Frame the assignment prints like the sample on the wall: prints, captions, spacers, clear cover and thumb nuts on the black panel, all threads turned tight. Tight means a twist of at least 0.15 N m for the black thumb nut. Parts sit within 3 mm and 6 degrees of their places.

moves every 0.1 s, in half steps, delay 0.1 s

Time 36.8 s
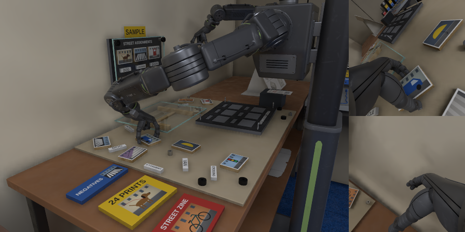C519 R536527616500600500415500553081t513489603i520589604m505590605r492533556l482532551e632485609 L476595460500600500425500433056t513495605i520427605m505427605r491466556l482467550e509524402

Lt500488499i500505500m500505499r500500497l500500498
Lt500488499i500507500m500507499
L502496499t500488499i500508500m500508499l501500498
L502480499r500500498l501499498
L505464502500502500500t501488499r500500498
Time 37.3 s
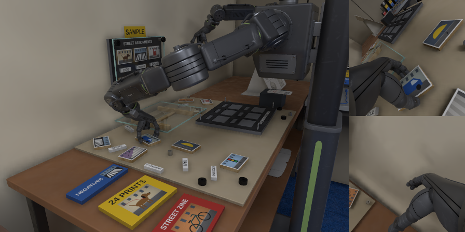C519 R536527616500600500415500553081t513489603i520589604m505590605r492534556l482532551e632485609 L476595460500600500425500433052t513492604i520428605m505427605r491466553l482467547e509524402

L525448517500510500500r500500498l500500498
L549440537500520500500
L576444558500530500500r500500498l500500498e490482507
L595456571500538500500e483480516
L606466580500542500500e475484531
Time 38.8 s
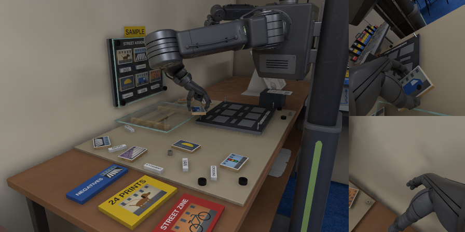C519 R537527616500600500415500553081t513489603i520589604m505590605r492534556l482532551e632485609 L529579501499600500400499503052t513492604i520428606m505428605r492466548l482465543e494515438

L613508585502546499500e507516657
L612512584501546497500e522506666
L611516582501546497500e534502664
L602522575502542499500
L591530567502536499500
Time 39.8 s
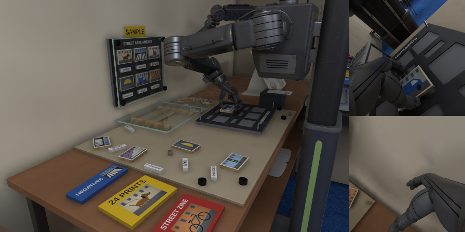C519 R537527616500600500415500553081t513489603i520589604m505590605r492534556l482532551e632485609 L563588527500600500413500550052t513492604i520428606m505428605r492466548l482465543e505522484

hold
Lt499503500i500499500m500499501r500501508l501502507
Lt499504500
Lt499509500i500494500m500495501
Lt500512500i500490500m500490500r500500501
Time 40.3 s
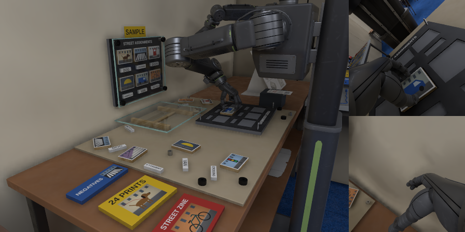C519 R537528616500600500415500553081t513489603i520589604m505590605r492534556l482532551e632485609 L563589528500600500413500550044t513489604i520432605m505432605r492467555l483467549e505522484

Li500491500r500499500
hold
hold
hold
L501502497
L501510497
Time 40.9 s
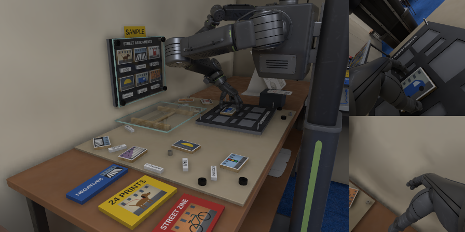C519 R537528616500600500415500553081t513489603i520589604m505590605r492534556l482532551e632485609 L563589528500600500413500550065t513499604i520422606m505422605r492466555l483467550e505522484

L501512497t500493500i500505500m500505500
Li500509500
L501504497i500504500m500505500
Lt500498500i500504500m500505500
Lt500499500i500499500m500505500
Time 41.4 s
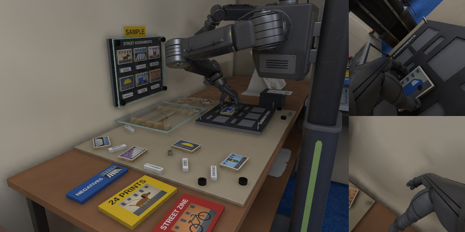C519 R537528616500600500415500553081t513489603i520589604m505590605r492534556l482532551e632485609 L563591528500600500413500550054t513495604i520428606m505428605r492466555l483467550e506523484

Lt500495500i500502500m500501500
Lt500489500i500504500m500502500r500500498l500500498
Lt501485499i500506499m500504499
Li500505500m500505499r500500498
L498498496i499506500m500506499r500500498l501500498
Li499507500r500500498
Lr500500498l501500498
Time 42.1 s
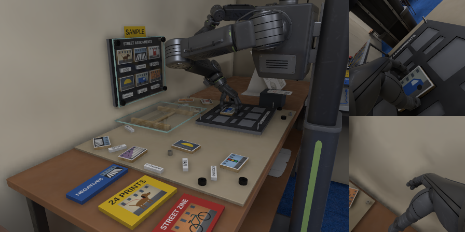C519 R537528616500600500415500553081t513489603i520589604m505590605r492534556l482532551e632485609 L563591528500600500413500550052t513493604i520429605m505428605r492466552l483467548e505523484

L500500496r500500498l500500498
hold
Lr500500498l500500498
hold
Lt500487499r500500498
hold
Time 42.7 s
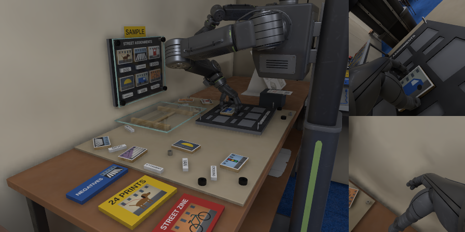C519 R537528616500600500415500553081t513489603i520589604m505590605r492534556l482532551e632485609 L563591527500600500413500550052t513493604i520429605m505429605r492466548l483467544e505523484

hold
Lr499499499l500499499
L500500496
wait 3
Lt501490500i500505500m500505500r500499499l500499500
Lt500497500i500502500m500502500r500499500l500499500
Lt500501500i500499500m500499500r500501500l500501500
Lt500501500i500498500m500498500r500501500l500501500
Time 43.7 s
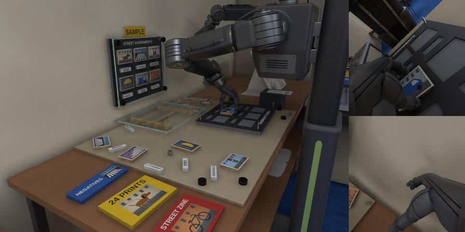C519 R537528616500600500415500553081t513489603i520589604m505590605r492534556l482532551e632485609 L563591527500600500413500550053t513494604i520429605m505428605r491465548l482465543e505523484

Lt500501500i500498500m500498500
Lt500502500i500497500m500497500
Lt500504500i500496500m500496500r500500501l501500501
Lr500500503l501501502
Lr500501503l501501504
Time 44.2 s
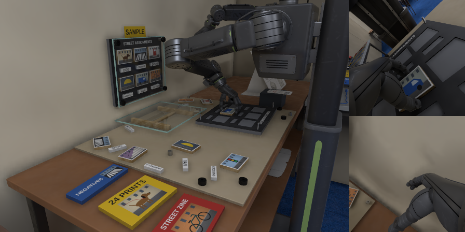C519 R537528616500600500415500553081t513489603i520589604m505590605r492534556l482532551e632485609 L563591527500600500413500550061t512497604i520424605m505424605r492466548l482466544e505523484

Lr500500505
L501496497r500500504
L501480497l500500501e496482502
L498462501500496500500t500501500i500499500m500499500r500500502l500500501
L481454522500478500500r500500502l500500501
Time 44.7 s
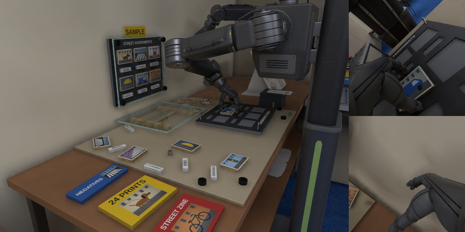C519 R537528616500600500415500553081t513489603i520589604m505590605r492534556l482532551e632485609 L563589527500600500413500550063t512499604i520423605m505423605r492466554l482467548e505521484

L463458545500456500500l500500501
L447470568500436500500l500500502
L439480580500424500500e489488485
L435488584501420502500
L434492587501418502500
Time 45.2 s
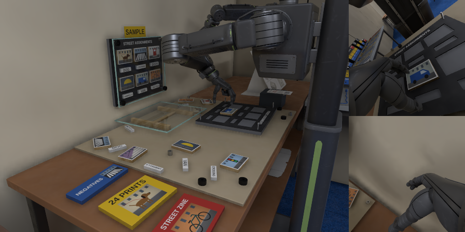C519 R537528616500600500415500553081t513489603i520589604m505590605r492534556l482532551e632486609 L554583538500600500401500516065t512500604i520422605m506422605r492466555l482467550e502518481

L432496588503418501500
L432498588502416499500
L432500588502416499500e503494507
L432500588503416501500e506490513
L432502588501418502500e511484524
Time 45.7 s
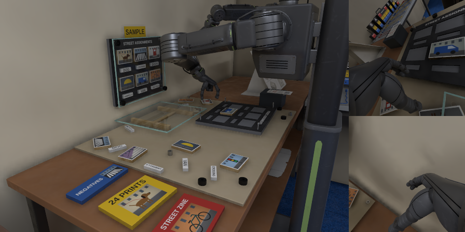C519 R537527616500600500415500553081t513489603i520589604m505590605r492534556l482532551e632485609 L541582557500600499409500459065t512500604i520422605m506422605r492466556l482467550e502517481

L434502587501418502500e514484531
L434504587503418501500e517482534
L434506587503418501500
L432508588503418501500
L434510587503418501500
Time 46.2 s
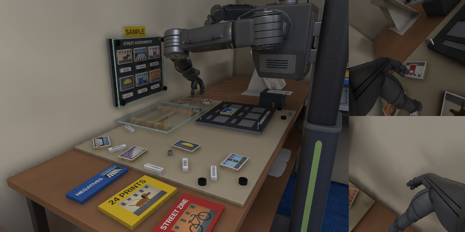C519 R537527616500600500415500553081t513489603i520589604m505590605r492534556l482532551e632485609 L527583575500600499445499416065t512500604i520422605m506422605r492466556l482467550e506514488

L440514582503424503500e543510557
L449518571503434503500e545522552
L466516546502454504500e535522535
L482510523
L494504507501490502500
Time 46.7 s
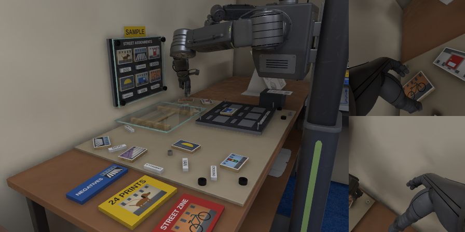C519 R537528617500600500415500553081t513489603i520589604m505590605r492534556l482532551e632485609 L516587589500600499488499401065t512500604i520422605m506422605r492466556l482467550e513516497

L500500500
hold
hold
L503522497500504500500
L503542497500506500500e516552502
L503548497500506500500e520560500
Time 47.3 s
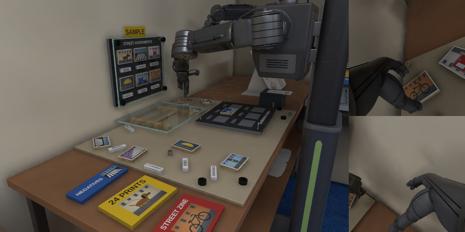C519 R537528616500600500415500553081t513489603i520589604m505590605r492534556l482532551e632485609 L516589590500600499489499401065t512500604i520422605m506422605r492466556l482467550e515519497

L503538497t500496500i500502500m500503500
L503522497t500494500i500508500m500505500
Lt500494500i500505500m500505500
Lt500494500i500504500m500505500
Lt500495500i500504500m500505500
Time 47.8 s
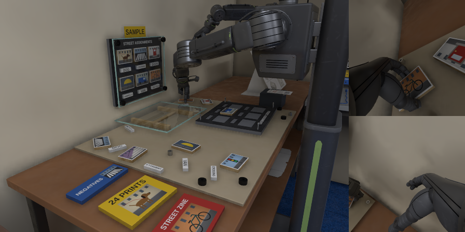C519 R537527616500600500415500553081t513489603i520589604m505590605r492534556l482532551e632485609 L516595590500600499487499401055t512495604i520428605m505427605r492466555l482467550e517525497

Lt500497500i500501500m500501500
Lt500492500i500503500m500503499r500500498l500500499
Lt501487500i499505500m500505499l501500498
L500496496i499506500r500500497
L501482497t501487499i499507499m500506499l501499498e498500495
L503466492502504499500i500507500r500500498l501500498e487498486
L515456465502522499500r500500498e466504458
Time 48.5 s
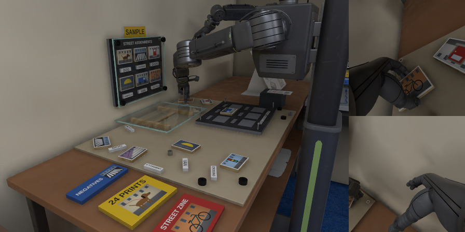C519 R537528616500600500415500553081t513489603i520589604m505590605r492534556l482532551e632485609 L516593590500600499487500401052t513493605i520429605m506428605r492466552l483467547e516525497

L528454430500544500500r500500498l500500498e448506429
L539460397500564500500e439508413
L546468378500578500500r500500498l500500498e444510409
L551476370500586500500e453510414
L554482366500588500500e462512421
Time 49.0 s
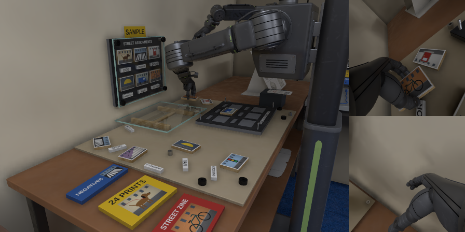C519 R537527616500600500415500553081t513489603i520589604m505590605r492534556l482532551e632485609 L523586572499600500448499414052t513493604i520429606m506428605r492467550l482467545e504526481

L556488365499590498500r500499498l500499499e471512425
L558490365499590498500e477510434
L555492364498590496500e483510442
L555494364498590496500e482494451
L555496364498590496500e485490456
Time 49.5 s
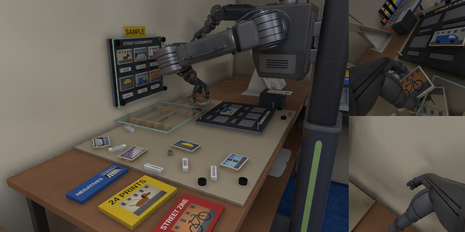C519 R537527616500600500415500553081t513489603i520589604m505590605r492534556l482532551e632485609 L534584545499600501408499460052t513493604i520429606m506428605r492466548l482466544e499527466

L556500365497590499500e487486466
L556502365497590499500r499499499l500499499e486472473
L554506366497588499500e485454487
L551510374497584499500e487450495
L546514383497576499500e493458503
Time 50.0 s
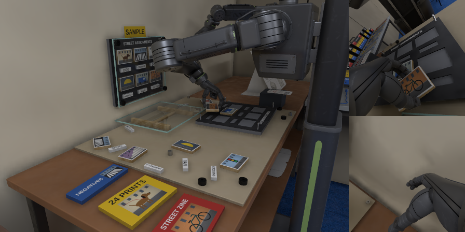C519 R537528616500600500415500553081t513489603i520589604m505590605r492534556l482532551e632485609 L545585519499600501402499520052t513493604i520429606m506428605r491465547l482465543e496521461

L537522407497560499500e496466511
L529524428497546499500e499480513
L517520455497528499500
hold
hold
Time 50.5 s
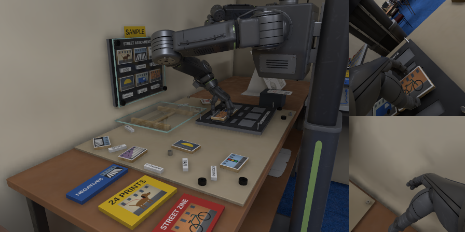C519 R537528616500600500415500553081t513489603i520589604m505590605r492534556l482532551e632485609 L550589506500600500413499549052t513493604i520429606m506428605r491465547l482465543e495516462

hold
hold
L503504497
L504508498499498498500
L504510498
L502510499
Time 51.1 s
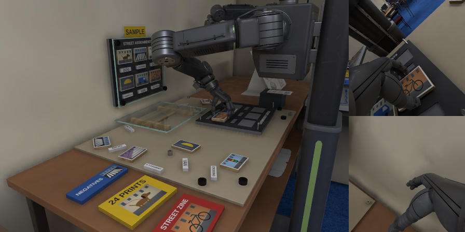C519 R537527616500600500415500553081t513489603i520589604m505590605r492534556l482532551e632485609 L550590505500600500413500549052t513493604i520429606m506428605r491465547l482465543e496517462

hold
L501504497
hold
hold
L501498497
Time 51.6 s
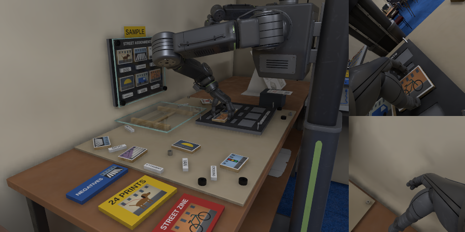C519 R537528616500600500415500553081t513489603i520589604m505590605r492534556l482532551e632485609 L551591505501600499413501549052t513493604i520429606m506429605r491465547l482465543e496518462

L501496497
L499496498
hold
L499500498501500502500
L501504497
hold
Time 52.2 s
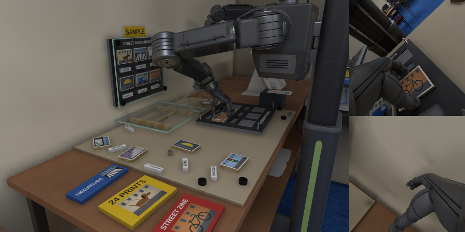C519 R537527616500600500415500553081t513489603i520589604m505590605r492534556l482532551e632485609 L550591505500600500413500549052t513493604i520429606m506429605r491465547l482465543e496518462

hold
L501502497
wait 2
Lt500493500i500503500m500503500
Lt500499500i500501500m500500501
Lt500501500i500499500m500499500
Lt500501500i500498500m500498500
Lt500502500i500497500m500497500
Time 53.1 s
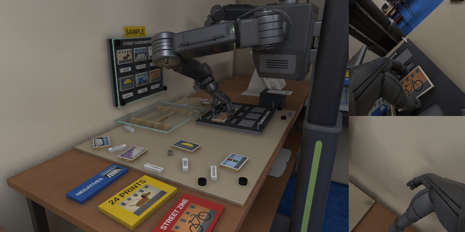C519 R537528616500600500415500553081t513489603i520589604m505590605r492534556l482532551e632485609 L550591505500600500413500549055t512495604i520428606m506428605r491465547l482465543e496518463

Lt500503500i500497500m500497500
Lt500504500i500495500m500495500
Lt500503500i500497500m500495500
Li500499500
Lm500497500
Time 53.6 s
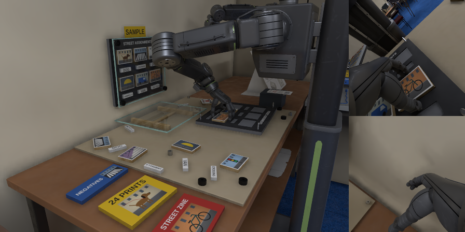C519 R537528616500600500415500553081t513489603i520589604m505590605r492534556l482532551e632485609 L550591505500600500413500549064t512499604i520423606m506423605r491465547l482465543e496518463

L501490497
L501470497
L496450495503488501500t500494500i500504500m500506501r500501509l501502507
L484436489505466506500t500488500i500510500m500512501e485454447
L474436481505442511500t500488500i500511500m500512500e483448418
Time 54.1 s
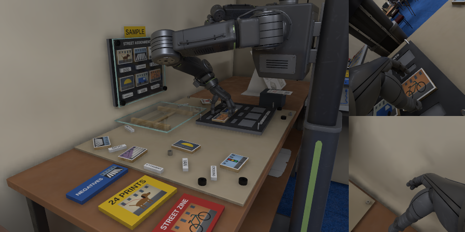C519 R537528617500600500415500553081t513489603i520589604m505590605r492534556l482532551e632485609 L550585505499600501410499543055t512494605i520428606m506426606r491466553l482467548e494514459

L466446478504426514500t500489500i500511500m500512500r500500502l500500502e486444405
L461460476502416514500t500489500i500512500m500513500
L459470477500414515500t500490500i500506500m500511500
L459476477498412516500t500492500i500507500m500506500
L462480478497412517500t500497500m500503500
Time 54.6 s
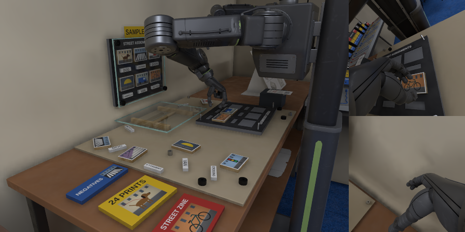C519 R537527616500600500415500553081t513489603i520589604m505590605r492534556l482532551e632485609 L541576501488599498401488489023t513478605i520442606m506444606r491466556l482467550e493505440

L462482478497410517500i499503499m499502499
L460484479494410516500t501494499i499505499m499504499r500500499l500500499e513470437
L458488479491410515500t500499500i500501500m500501500r501500500l501500500
L458490479490412513500i500499500m500499500l501500500
L458492479488412512500l500500501
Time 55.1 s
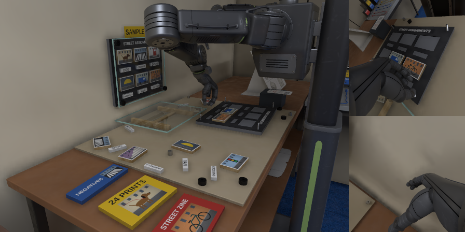C519 R537527616500600500415500553081t513489603i520589604m505590605r492534556l482532551e632485609 L533574496482597484429476434016t513475604i520446605m505446605r492466555l483467550e495500426

L456492480487412510500i500499500m500499500
L456494480484410509500r499500500
L456494480484410507500
L456494480483410506500e505494482
L453496479484410503500e506490489
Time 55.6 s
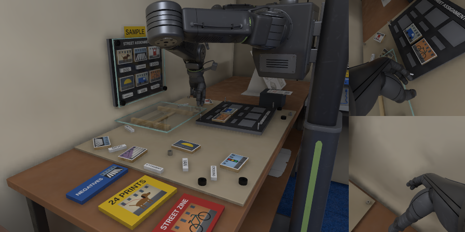C519 R537527616500600500415500553081t513489603i520589604m505590605r492534556l482532551e632485609 L524572492493593465481464409018t513476605i520445605m505445605r491466555l482467550e497499420

L453498479483410501500e504494489
L453498477482410499500e504498489
L453500477483412497500e504500489
L452500476482412495500e504500489
L452500476483412492500e504498485
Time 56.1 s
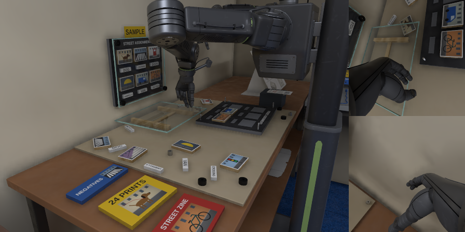C519 R537527616500600500415500553081t513489603i520589604m505590605r492534556l482532551e632485609 L515572487520588457536453420018t513476605i520445605m505445605r491466555l482467551e498499417

L451502474485412491500
L453502473487412490500
L453504473488412488500
L452506471490412487500
L452506471493412485500
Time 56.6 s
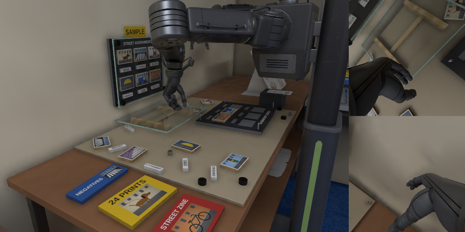C519 R537527616500600500415500553081t513489603i520589604m505590605r492534556l482532551e632485609 L506572483550582472571442460018t513476605i520445605m505445605r491466555l482467551e500500413

L454508470495412485500e514504472
L456508469497410484500
L457510469497410484500
L457512469499412483500
L457514469502412484500
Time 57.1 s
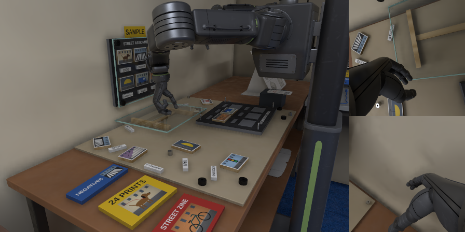C519 R537527616500600500415500553081t513489603i520589604m505590605r492534556l482532551e632485609 L497574478567574508574433509018t513476605i520445605m505445605r491466555l482467551e504502406

L459516468506412484500
L461520467507412486500
L461526467509412485500
L464536468510416487500
L467548471510422489500
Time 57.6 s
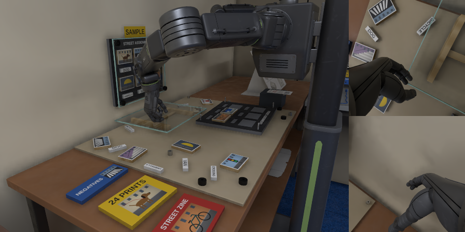C519 R537527616500600500415500553081t513489603i520589604m505590605r492534556l482532551e632485609 L488579473556565551548424544018t513476605i520445605m505445605r491466555l482467551e509505398

L475546478507438492500
L485532487505462496500
hold
hold
hold
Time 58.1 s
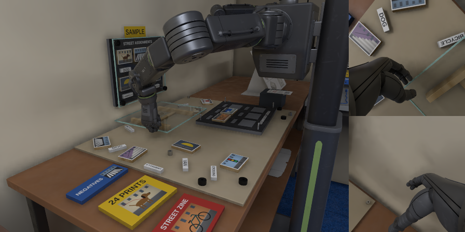C519 R536527616500600500415500553081t513489603i520589604m505590605r492534556l482532551e632485609 L484585471542561567532421552018t513476605i520445605m505445605r491466555l482467551e511507396

hold
hold
hold
L503498501
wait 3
L499518498501500502500e493500508
L499536498e489502514
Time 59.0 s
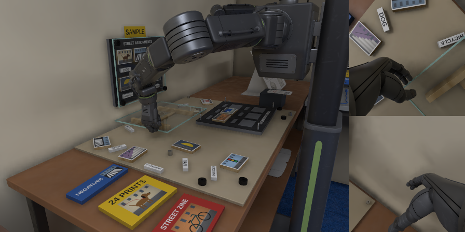C519 R537527616500600500415500553081t513489603i520589604m505590605r492534556l482532551e632485609 L484585471542562566532421552018t513476605i520445605m505445605r491466555l482467551e511507396

L499542498
L500534500
L506520508
L513508518
L519502527
